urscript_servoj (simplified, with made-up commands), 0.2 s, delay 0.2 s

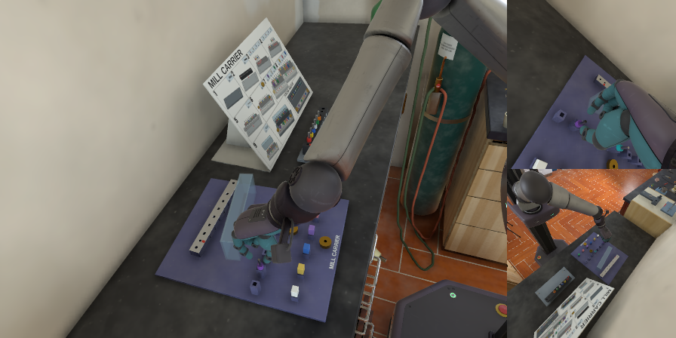R joints 6 60 56 98 74 -51 -84, 560 271 83, 0 0 -100, 100 9 0, 11, tips 15 28 124, 16 65 125, 7 43 74, -10 40 66, -22 39 60. Torso joints 748. Base. Camera 339 593 673, 38 -63 -68, -90 -41 -13
servoj([0.1128, 1.0450, 0.9752, 1.7190, 1.2992, -0.8899, -1.4577])
rq_move(225)
set_thumb([0.015, 0.028, 0.124])
set_index([0.016, 0.065, 0.125])
set_middle([0.007, 0.043, 0.074])
set_ring([-0.010, 0.040, 0.066])
set_little([-0.022, 0.039, 0.060])
set_torso([0.748])
set_base([0.000, 0.000, 0.0000])

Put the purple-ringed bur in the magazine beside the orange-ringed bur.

servoj([0.1121, 1.0577, 0.9634, 1.7219, 1.2770, -0.8834, -1.4410])
rq_move(224)
set_ring([-0.010, 0.041, 0.066])
set_little([-0.021, 0.039, 0.060])
set_base([0.000, 0.000, -0.0001])
